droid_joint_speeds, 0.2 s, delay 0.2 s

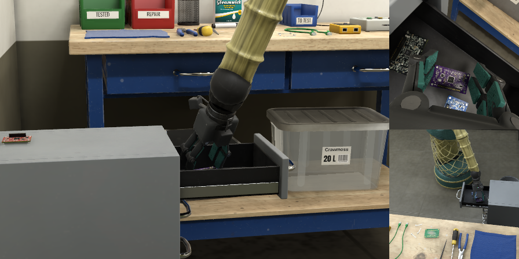R joints 116 8 4 93 -116 -18 -50, 878 -313 38, 47 -22 -86, -42 -91 1, 69. Torso joints 441. Camera 58 896 456, 56 -80 -23, -82 -57 0

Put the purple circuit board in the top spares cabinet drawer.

[0.00, 0.00, 0.00, -0.01, 0.00, 0.00, 0.00, 0.45, 0.000]
